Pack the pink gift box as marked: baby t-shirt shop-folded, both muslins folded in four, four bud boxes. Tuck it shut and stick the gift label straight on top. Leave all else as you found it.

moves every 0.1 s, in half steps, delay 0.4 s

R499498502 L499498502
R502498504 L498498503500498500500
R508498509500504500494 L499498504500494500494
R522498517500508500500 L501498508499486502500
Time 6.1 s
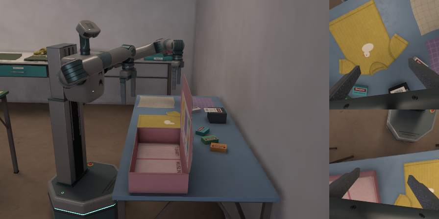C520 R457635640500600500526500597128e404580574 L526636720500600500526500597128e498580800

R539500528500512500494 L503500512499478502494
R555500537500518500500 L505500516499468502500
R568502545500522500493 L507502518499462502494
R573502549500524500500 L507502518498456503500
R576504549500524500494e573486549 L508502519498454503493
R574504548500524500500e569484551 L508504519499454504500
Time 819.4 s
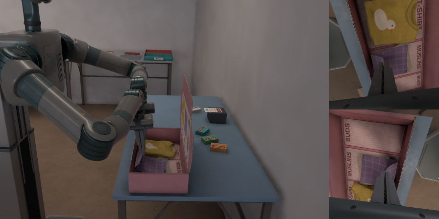C520 R484664546511598517401512500002e454604452 L484664575511598483599488499002e463599670

R534530501501502508500 L536530500501502508500
R534530499500502510500 L536530503501502508500
R533530500500502510500 L536530500500502510500
R533532500500504510500 L533532500500502510500
R530534500500504510500 L533532500500502510500
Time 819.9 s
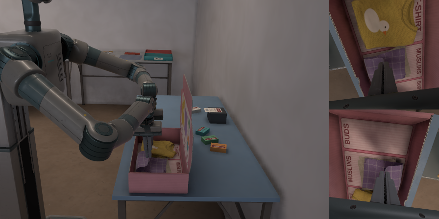C520 R491671546505598517400505502002e455606455 L492671575504598483600495497002e463601668

R528534499500504510500 L532534502500502510500
R526536500500502510500 L530534500500504510500
R522534502501502508500 L526536500501502508500
R518532499501502506500 L520532500501502506500
R513526500 L513526500500500503500
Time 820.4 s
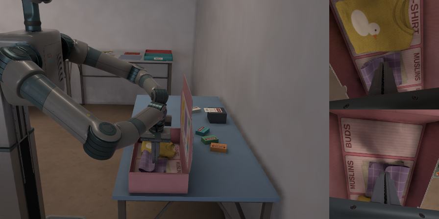C520 R498678546498598517400497505002e456608460 L499678575496598483600503496002e464602663

R507518501500500503500 L507518501
hold
L500502500500500500500
hold
hold
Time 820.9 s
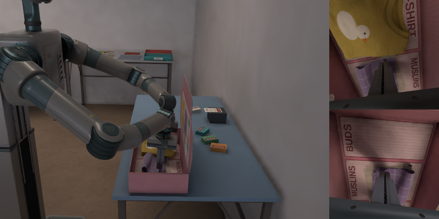C520 R503685546493598518400492506002e457610465 L504685575491598483599508494002e465605658

hold
R498500499498500499513 L499498502500500500513
hold
hold
hold
hold
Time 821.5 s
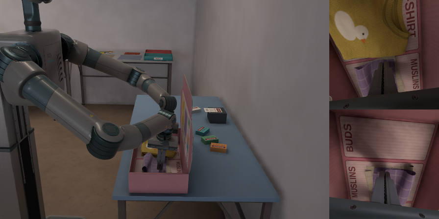C520 R503686546492598518401491506002e457611466 L505686575491598483599508494002e465606657

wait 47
R500498500501500498500 L500498500
R502498501501500496500 L503498500501500496500e504494498
R507500501500500490500 L508500499500500490500
R512500501499500484500 L513500500499500484500
R517500501498500480500 L517502501498500480500
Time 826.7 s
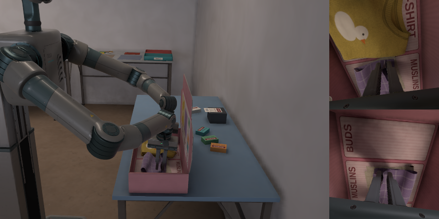C520 R503686546493598518401492506015e457611466 L505686575491598483599508494015e465606658

R522500502498498476500 L520502500498500476500
R527502501498498476500e498498493 L523502500498498476500
R529502502500498474500 L524502501500496474500
R530502500500496474500 L526502500498496473500
R530502500500496474500 L526502500498496473500
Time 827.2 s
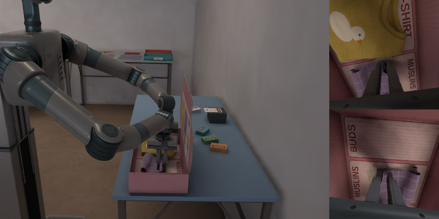C520 R505686546500598517400499506015e457611464 L507686575498598483600501494015e465605659

R528500499500496474500 L526500500498496473500
R528496499500496474500 L524496501500496474500
R523488500499496479500 L519488502499496479500
R517478501499496484500 L513478500499496484500
R507470501 L504470501501496493500
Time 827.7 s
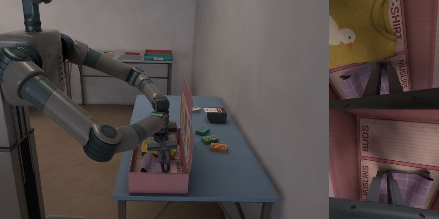C520 R511687546517597517401517503015e456612463 L512687575516597482599483496015e463606662

R502466501500496500500 L498466499500498500500
R494464501 L493464499501498506500
R493464499499498507500 L490466500499498507500
R490466500499498507500 L487466500501498508500
R490466500501498508500 L486466499499498507500
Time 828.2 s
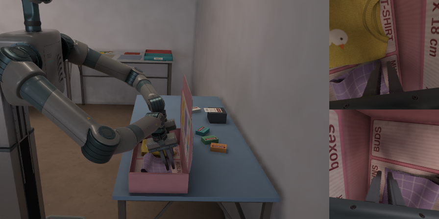C520 R516685546529594517405530501015e455612461 L516685575529594482595470499015e462607664

R486468499499500507500 L484466501499500507500
R483468499499500507500 L482468501499500507500
R482472501499500507500 L482472501501500506500
R483476499 L482476501501498506500
R486482499 L486482499
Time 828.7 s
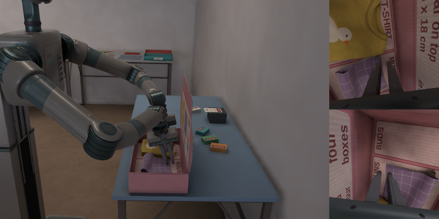C520 R515678546525595517403526499015e457608460 L515678575526595483597474500015e464604664

R488488499500498503500 L490488500
R493492499 L493492499500500503500
hold
hold
R497498500
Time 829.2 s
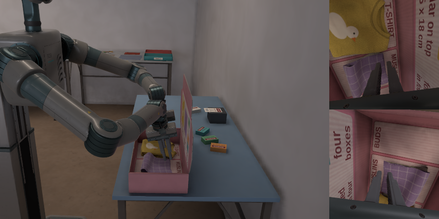C520 R512673546521596517402522499015e457605459 L512673575522596483598478501015e464601665

hold
hold
hold
R494500501 L494500501
R492502501500500503497 L490500500499500502497
R483504502499500504500 L481502498499500504500e502496497
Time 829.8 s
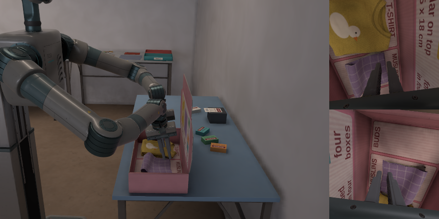C520 R511672546520596518402521498015e458605459 L511672575521596483598479501015e465601665

R478508503499500507495 L474504495499500507497
R469510504500500510500 L465508493500500510500
R465514503500500513500 L459510494500500513500
R462516503500500513500 L456512494500500513500
R462518503500500513500 L456512494500500513500
R459520504500500513500 L456514494500500513500
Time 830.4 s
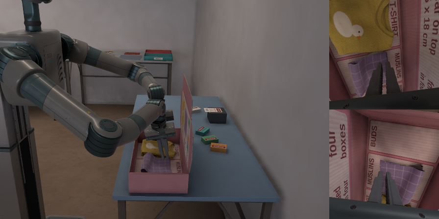C520 R509673546518597518402518498008e457605459 L508673575518597483598482501009e465600665

R459520504499500514503 L458516495500500513503
R460520502500500513503 L461516495500500513503
R462518503500500513496 L461516495500500513495
R460520502499500512500 L462518496500500513500
R460520502499500512500 L462520496500500513500
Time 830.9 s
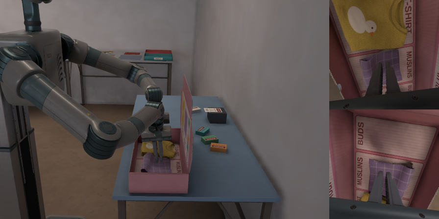C520 R501677547509598518400509498010e456607459 L500676573509598483600491501009e464602665

R462524501499500512500 L466522499499500512500
R466524501501500511500 L468522498499500512500
R469528501500500510500 L474524498500500510500
R472530501500500510500 L478526498500500510500
R469526501500500510500 L476526499501500508500
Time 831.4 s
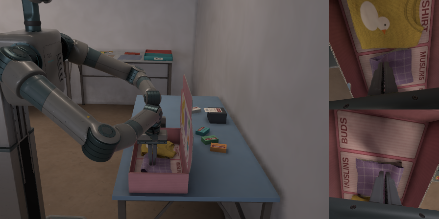C520 R494682548500599517400500498004e455610460 L492680573500599483600500501003e463605664

R466520499 L474526500499500507500
R464514500501500506500 L474522500
R466510499499500504500e495504496 L476518502
R473506499499500504497 L480514500
R480502500 L487510500
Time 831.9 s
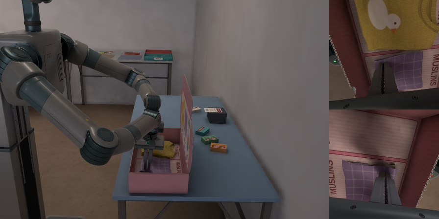C520 R487688548493598517400493498004e454613461 L487685572493598483600507501003e462608663

R488502499500500503505
R493500499500500500507
R497500500500500500500 L497500500
hold
hold
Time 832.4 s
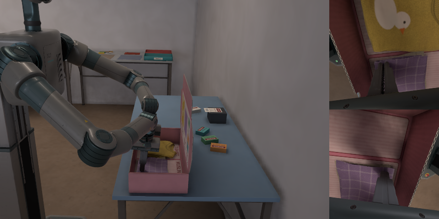C520 R482689548490598517401490498000e452614460 L484689572492598482600508501003e460611663

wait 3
R498500499 L497504500
R498504499 L497506500
L497508500
R497506500 L500508500
R497506500 L500510500
R497506500 L499512502
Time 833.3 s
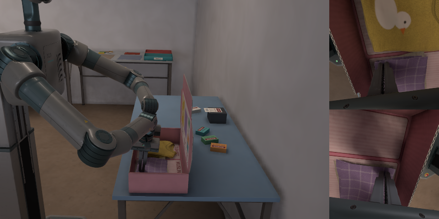C520 R482690548490598517401490498004e452615460 L483689572492598482600509501003e460611663

R500498500 L500498500
L497496500
hold
R497498500
hold
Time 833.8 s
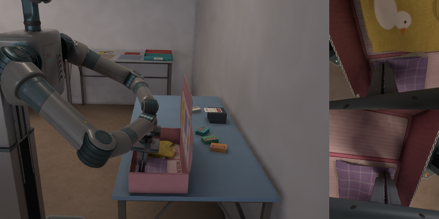C520 R482691548490598517401490498004e452615460 L483690572492598482600509501003e460612663

hold
L500496500
R498490499 L499490502
R498478499 L499478502
R500454500 L497454500
R497432500500500500504 L498432499500500500508
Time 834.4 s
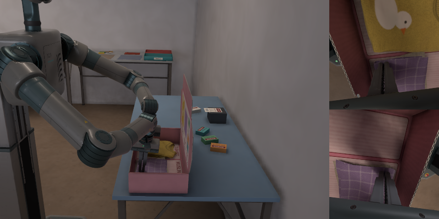C520 R482690548490598517401490498004e452615460 L483690572492598482600509501003e460612663

R496410499500502500500 L496410502500496500500
R495396494498502499504 L494398508500494500515
R491388488498502499500 L493392515501490498500
R488388480496502499500 L492392524501488498511
R481394465496504499500 L488398539503484500500
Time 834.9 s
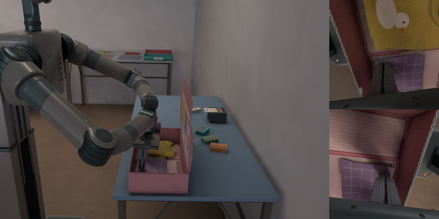C520 R482685547490598517401490498006e453613459 L483684572492598482600508501003e461609664

R478404447494506498504 L486408555501480498508
R471418430494506498500 L482422569501480498500
R468432414496506499500 L480436578501480498507
R465444405496506499500 L479448585501480498500e464460579
R463454401496506499504 L479456590501482498507
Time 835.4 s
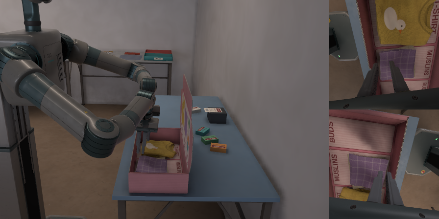C520 R480663544491598516400491501010e456603455 L482663576494598482599507509029e463599670

R461460397494506501500 L479462592501482498500
R461466397494504501500 L478466594500484500507
R461472394494504498500 L478472594502482501500
R456480393494504498503 L479474595503482500507
R455488392494506498500e416464419 L476480596503482500500
